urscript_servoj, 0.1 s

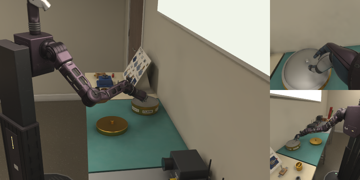R joints 7 44 -6 90 12 -47 97, 546 -412 99, 61 27 -74, 41 -91 1, 15, tips 13 20 104, 12 59 105, 6 36 61, -8 33 54, -18 32 49. Torso joints 820. Base. Camera -813 -1425 883, 72 57 -40, 64 -77 5
servoj([0.1266, 0.7628, -0.1098, 1.5687, 0.2021, -0.8230, 1.6930])
rq_move(207)
set_thumb([0.013, 0.020, 0.104])
set_index([0.012, 0.059, 0.105])
set_middle([0.006, 0.036, 0.061])
set_ring([-0.008, 0.033, 0.054])
set_little([-0.018, 0.032, 0.049])
set_torso([0.820])
set_base([0.000, 0.000, 0.0000])

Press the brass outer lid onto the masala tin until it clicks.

servoj([-0.1344, 0.8277, 0.0159, 1.7798, 0.1830, -0.8405, 1.7969])
set_middle([0.006, 0.037, 0.062])
set_ring([-0.008, 0.034, 0.055])
set_little([-0.018, 0.033, 0.050])
